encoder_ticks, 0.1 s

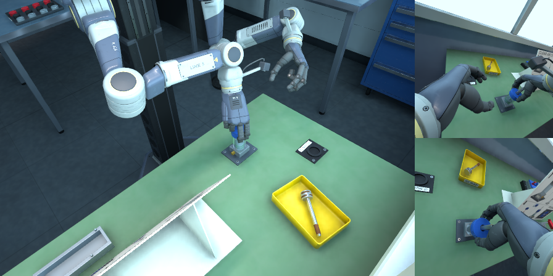R joints 13 72 -94 90 46 -95 111, 470 -23 110, -14 10 -99, 83 -53 -17, 47, tips 14 15 124, 24 77 125, 6 77 125, -10 43 56, -22 42 51. L joints 9 14 21 103 56 -93 5, 471 170 188, 0 -82 -57, -100 1 0, 58, tips 15 -10 124, 24 -83 125, 7 -83 125, -10 -40 66, -21 -39 60. Torso joints 621. Base. Camera 902 -481 751, -54 41 -73, 66 75 -7
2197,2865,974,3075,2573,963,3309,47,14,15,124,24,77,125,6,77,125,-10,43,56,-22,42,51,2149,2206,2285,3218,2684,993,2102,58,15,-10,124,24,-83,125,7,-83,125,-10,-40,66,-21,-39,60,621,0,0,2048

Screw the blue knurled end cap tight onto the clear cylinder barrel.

2196,2865,975,3076,2573,962,3309,32,20,50,114,22,60,122,5,61,120,-10,44,56,-22,42,51,2149,2206,2285,3218,2684,993,2102,58,15,-10,124,24,-83,125,6,-83,126,-10,-40,66,-21,-39,60,621,0,0,2048
